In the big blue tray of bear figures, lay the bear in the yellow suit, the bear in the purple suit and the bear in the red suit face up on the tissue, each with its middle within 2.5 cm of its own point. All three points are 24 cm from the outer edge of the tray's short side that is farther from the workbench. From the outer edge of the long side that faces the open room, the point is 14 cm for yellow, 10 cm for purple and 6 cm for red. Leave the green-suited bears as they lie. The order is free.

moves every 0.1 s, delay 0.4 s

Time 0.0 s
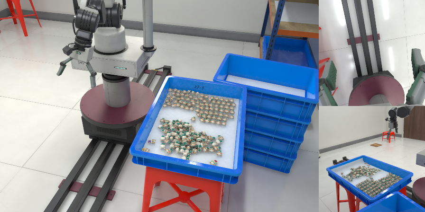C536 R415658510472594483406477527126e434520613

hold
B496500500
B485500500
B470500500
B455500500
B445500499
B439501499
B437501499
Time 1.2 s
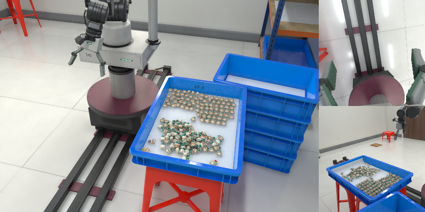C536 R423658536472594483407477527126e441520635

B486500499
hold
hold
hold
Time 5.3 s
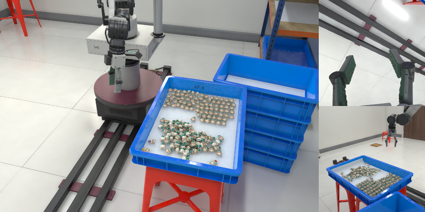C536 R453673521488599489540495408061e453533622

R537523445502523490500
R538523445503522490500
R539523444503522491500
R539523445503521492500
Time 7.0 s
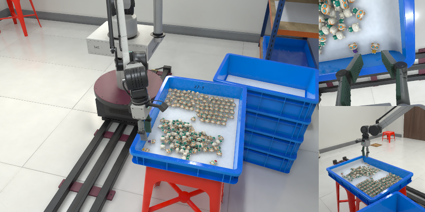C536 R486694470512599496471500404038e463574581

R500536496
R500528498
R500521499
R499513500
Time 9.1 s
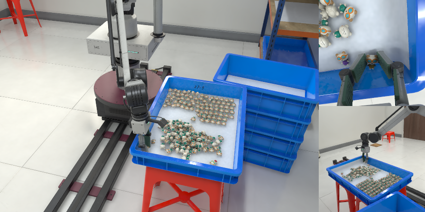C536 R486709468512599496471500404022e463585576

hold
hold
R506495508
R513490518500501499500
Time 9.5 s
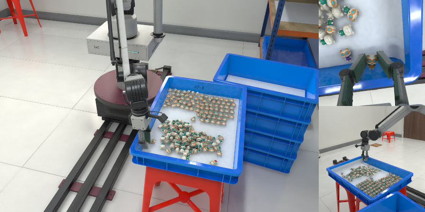C536 R486705468512599496471500404022e463582577

R523486532500501498500
R530485543500502497500
R536488551500502497500
R538492556499503496500
R540496558499503496500
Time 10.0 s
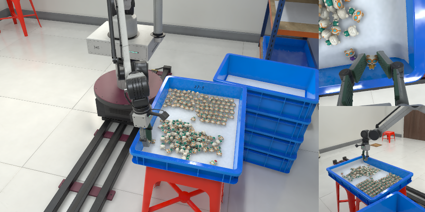C536 R488703471512599496470500405022e463580578

R540498558499503495500
R540499558499503495500
R540499558499503495500
R540499558499503496500
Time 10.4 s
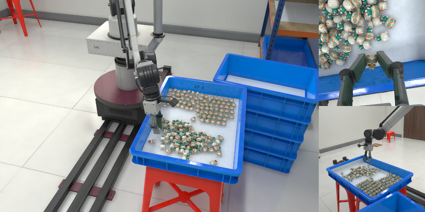C536 R501699489516599494467499406022e469565588

R540501558499502496500
R539506557499502496500
R537514554500502496500
R530524543500502497500
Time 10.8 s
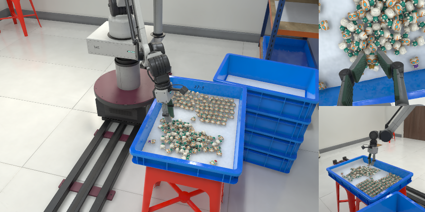C536 R512699504520598492464499407022e473559594

R521532530
R511533516500501498500
R505528507
R501519502
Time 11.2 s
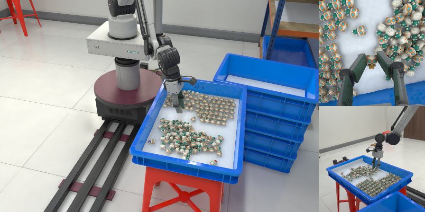C536 R525701522524597489462499407022e479554601

R500511501
R500505500
R500502500500500500510
R500501500500500500509
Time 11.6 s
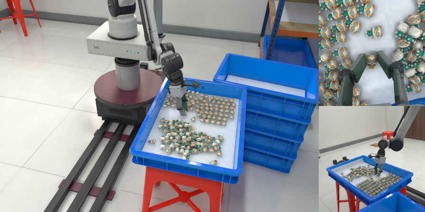C536 R529711527526596489461500408022e484558599

R500500500
hold
hold
hold
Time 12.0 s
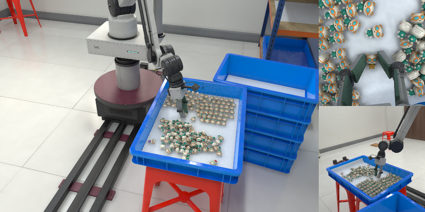C536 R529713527526596489461500408029e484560598

R500488500
R501476497
R504462487500501499500
R508457474499502498505
R514464457498503497500
R518475444498504496507
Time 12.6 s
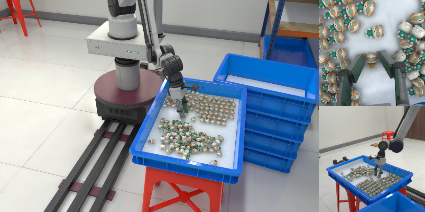C536 R529713527526596489461500408031e484560598

R521488436498504495500
R522495432498504495503
R523499431497504494500
R523500430497505494504
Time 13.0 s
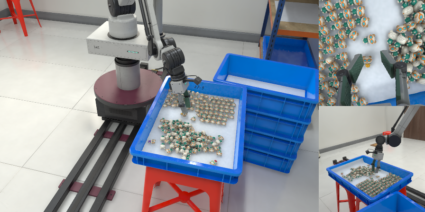C536 R531700521527596488460500409036e482554602

R522500430496505494500
R522500429496505495500
R523502430496505495500
R523504430496505495500
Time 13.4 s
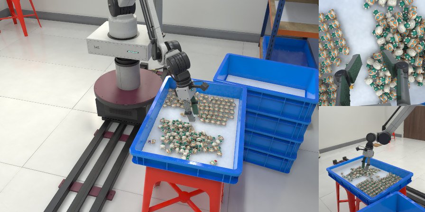C536 R537697500531594485456501410042e482562596

R522507432496504495500
R521510436497504495500
R518511446497503496500
R514511459
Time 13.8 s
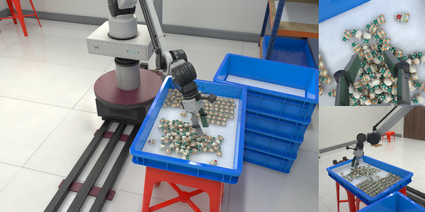C536 R544697478535592481451500413046e484574587

R508508475498501498500
R504505487
R501503495
hold
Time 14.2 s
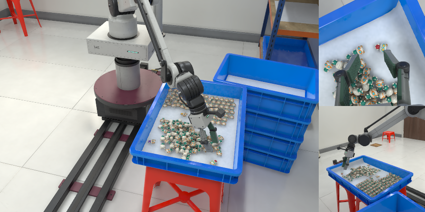C536 R550699457538590477447501415046e486592579

hold
hold
hold
R500508501
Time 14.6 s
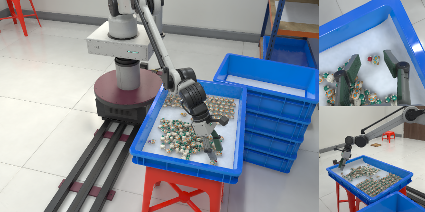C536 R552701451539589475447500415046e486600576

R500517501
R500524501
R499527501
R499524501
R499520501
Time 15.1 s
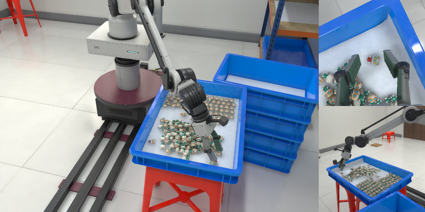C536 R552702451540588475447500415046e486600576

hold
R500507500
hold
hold
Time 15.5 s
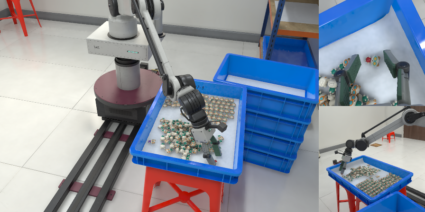C536 R552709451540588475447500415046e487605575

R500500500500500500481
hold
hold
hold
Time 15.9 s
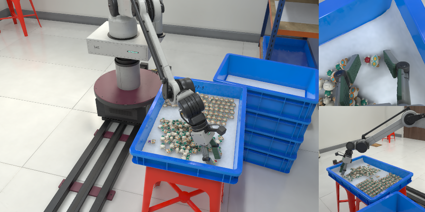C536 R552713451540588475447500415046e487607574

hold
hold
R500498500500500500493
R500491500500500500504
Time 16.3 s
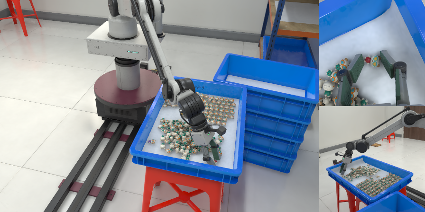C536 R552713451540588475447500415033e487607574

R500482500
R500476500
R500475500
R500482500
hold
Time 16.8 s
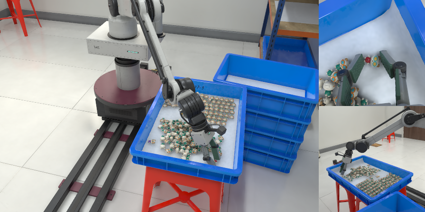C536 R552711451540588475447500415033e487605575

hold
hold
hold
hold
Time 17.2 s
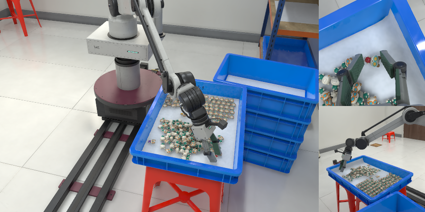C536 R552705451540588475447500415034e486601576

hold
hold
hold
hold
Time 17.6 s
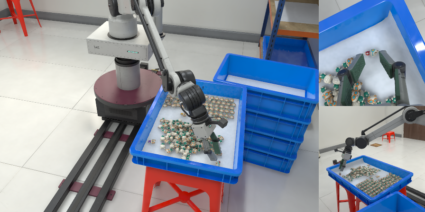C536 R552704451540588475447500415027e486601576

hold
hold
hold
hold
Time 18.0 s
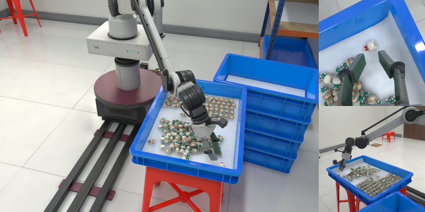C536 R552704451540588475447500415027e486601576

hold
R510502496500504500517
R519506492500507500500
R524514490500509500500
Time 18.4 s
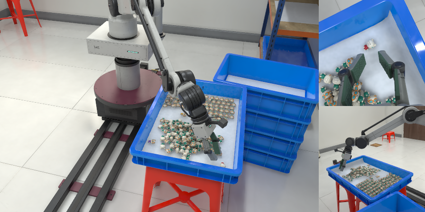C536 R552704451540588475447500415027e486601576

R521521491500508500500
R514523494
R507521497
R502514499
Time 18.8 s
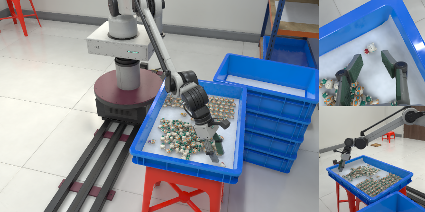C536 R555705450538588474443500418043e487603576

hold
R500503500
hold
R500500500500500500482
